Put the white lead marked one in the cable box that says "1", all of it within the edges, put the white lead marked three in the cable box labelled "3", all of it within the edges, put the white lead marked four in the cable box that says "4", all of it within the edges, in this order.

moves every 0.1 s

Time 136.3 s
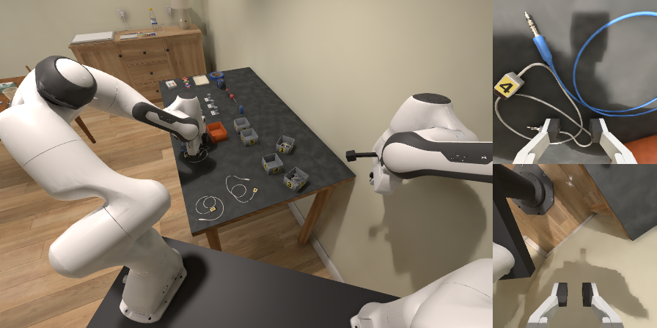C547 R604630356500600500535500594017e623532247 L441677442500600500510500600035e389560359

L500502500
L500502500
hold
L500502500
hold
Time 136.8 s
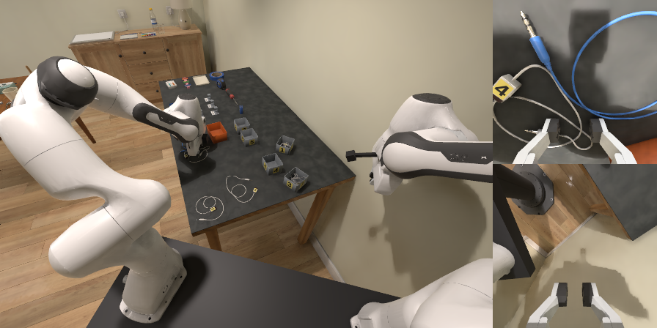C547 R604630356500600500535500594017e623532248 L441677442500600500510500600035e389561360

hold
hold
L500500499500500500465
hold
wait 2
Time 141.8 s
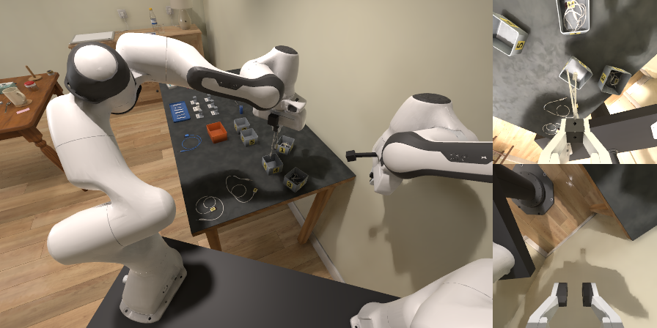C547 R604630356500600500535500594017e623532248 L530624412500600500585500447001e420555367

hold
hold
hold
hold
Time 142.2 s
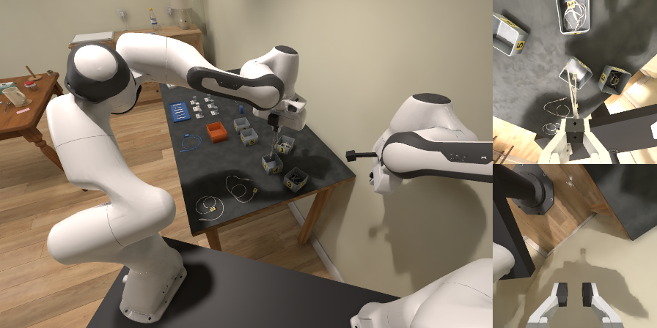C547 R604630356500600500535500594017e623532248 L530624412500600500585500447001e420555367

hold
hold
L500505499
L500512498
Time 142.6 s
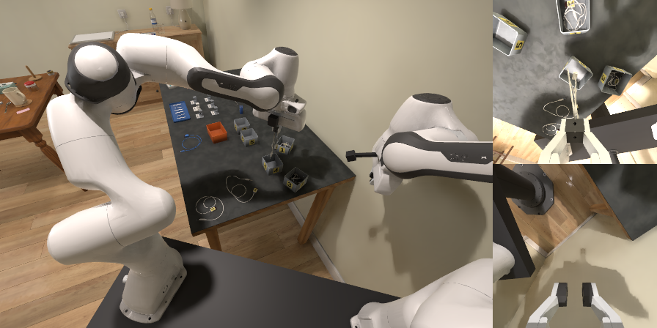C547 R604630356500600500535500594017e623532248 L530625412500600500585500447001e420555367

L501523497
L501533496500498500500
L501538496500489500500
L500538495500479500500
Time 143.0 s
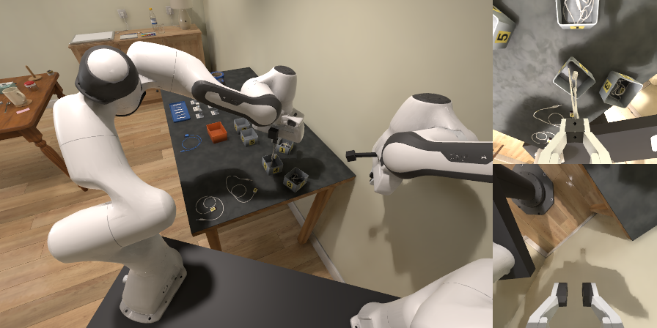C547 R604630356500600500535500594017e623532248 L531640410500600500590500457001e422558369

L502531497500466500500e509502502
L502524500500455500500e511499500
L502518502501451500500e512495496
L502514502501451500500e512494495
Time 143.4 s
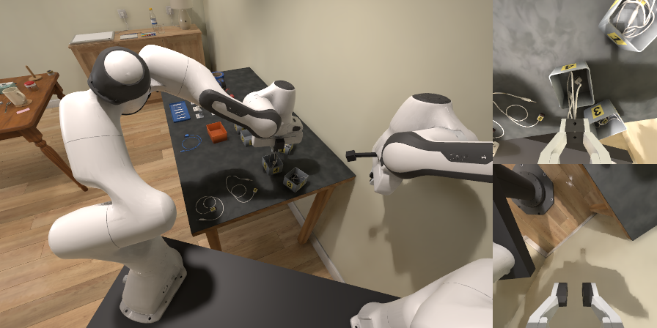C547 R604630356500600500535500594017e623532248 L532650410500600500597500524001e427557369

L502513502501451499500
L501513502500451500500
L500512501500451500500
L500511502501451500500
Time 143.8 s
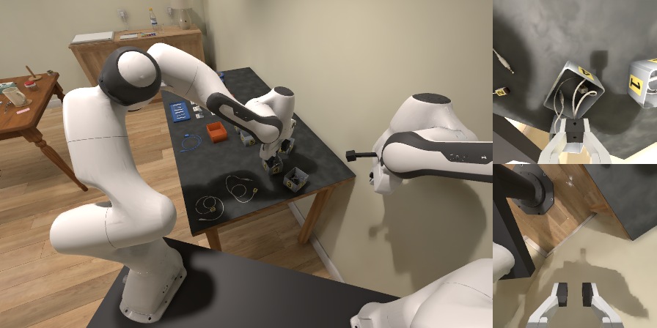C547 R604630356500600500535500594017e623532248 L532655411500600500560500580001e433555367

L498510501500451500500e510496495
L499510500500451500500e509497496
L498510500501451500500e510496495
L499510500501452500500
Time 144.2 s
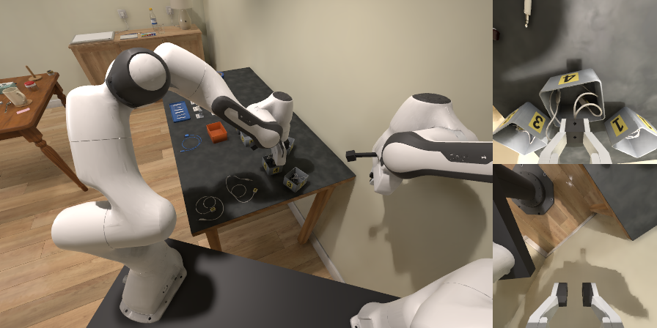C547 R604630356500600500535500594017e623532248 L531660411500600500478500598001e437553364

L499511501500452500500
L499511501500451500500
L499510500500451500500
L498509500500452500500
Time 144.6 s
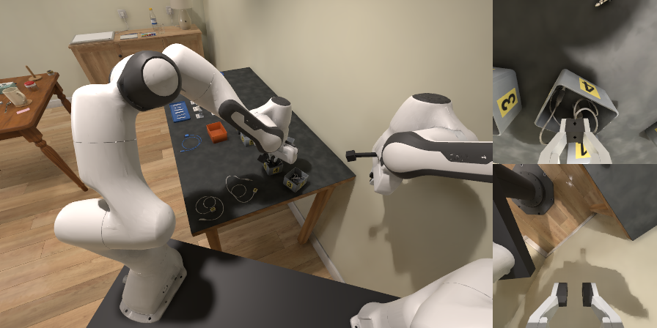C547 R604630356500600500535500594017e623532248 L531665412500600500422500563001e443552362

L498508502500452500500e509498495
L498507502501451500500e508499496
L497505503501451500500
L497505503500452500500
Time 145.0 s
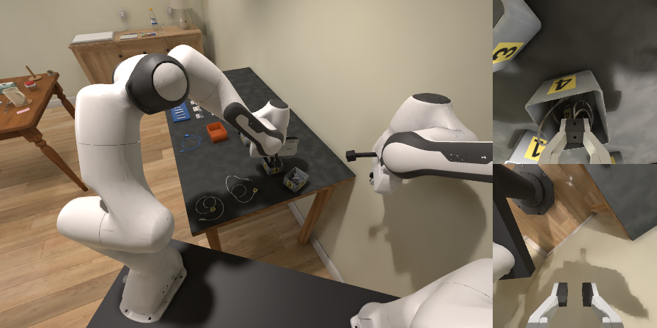C547 R604630356500600500535500594017e623532248 L530668413500600500402500482001e447551360

L497505503500456500500
L498505501500462500500
L501505497500471500500
L505506493500479501500
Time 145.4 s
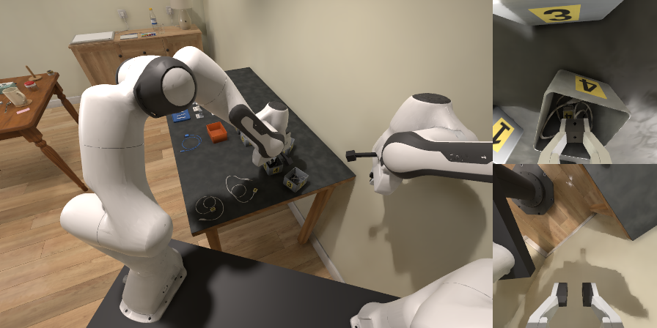C547 R604630356500600500535500594017e623532248 L529670412500600500425500433001e451550357

L506508492500486501500
L505507494500493500500
L502505497
L501501499500500500500
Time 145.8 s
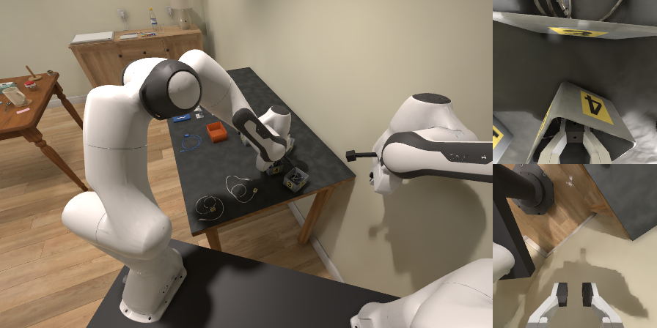C547 R604630356500600500535500594017e623532248 L531673410500600500433500426001e454551357

hold
hold
hold
L500500500500500500512
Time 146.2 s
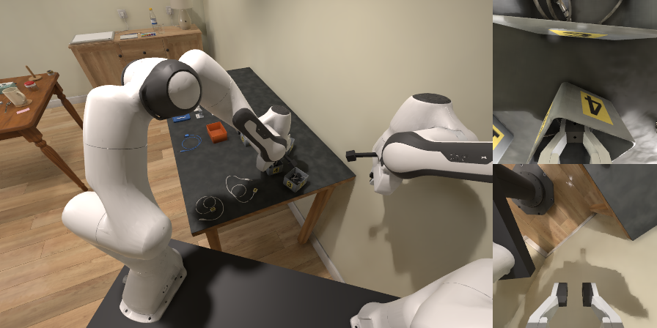C547 R604630356500600500535500594017e623532248 L531673410500600500433500426001e454551357

hold
hold
hold
hold
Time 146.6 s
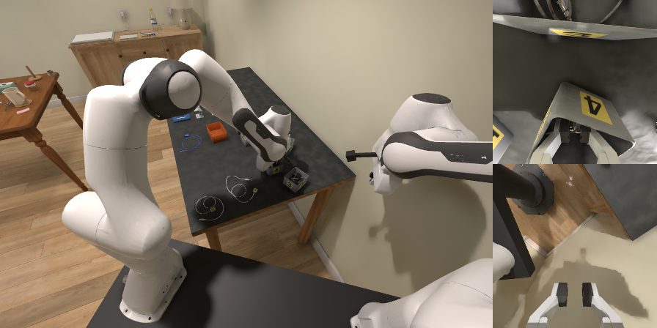C547 R604630356500600500535500594017e623532248 L531673410500600500433500426013e454551357

hold
hold
L500495500500504500500
L500488500500508500500
